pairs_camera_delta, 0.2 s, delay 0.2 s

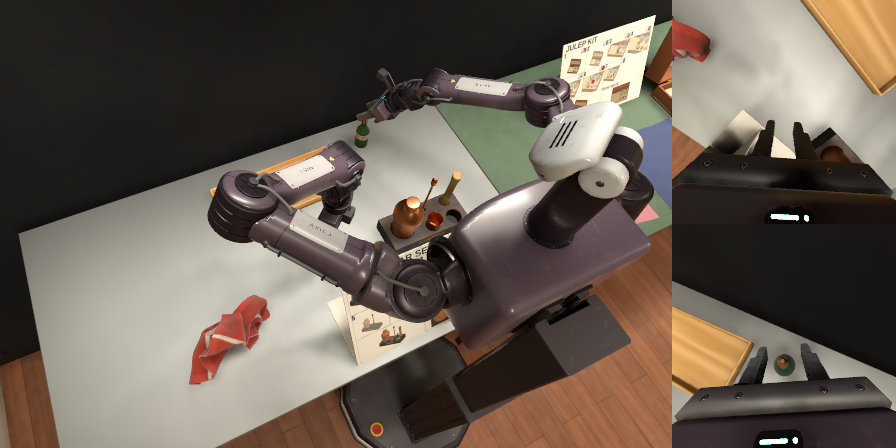R 92 -351 1455, -58 2 81, 56 -71 42, 47. L -7 10 1199, -6 48 88, 41 -79 46, 26. Base. Camera 1260, 6 -47 -88

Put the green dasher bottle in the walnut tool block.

R: position x=-2 y=+11 z=+17 | L: position x=+0 y=+0 z=+0 | base forward=+0 left=+0 turn_left=+0.0
